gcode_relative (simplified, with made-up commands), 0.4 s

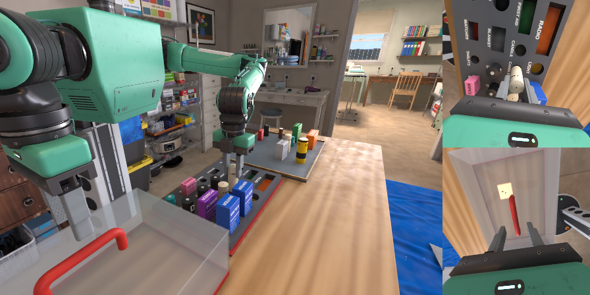R 364 -461 409, 0 1 -100, -97 25 0, 46. L 485 -75 296, 0 0 -100, 97 -25 0, 29. Camera 626 -613 608, -29 88 -39, 95 31 -1

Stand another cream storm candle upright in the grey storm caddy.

T1 G91 G1 X0.0 Y0.3 Z0.1
T2 G91 G1 X0.3 Y-1.4 Z-3.0 A0.0 B0.0 C0.0 S25.3
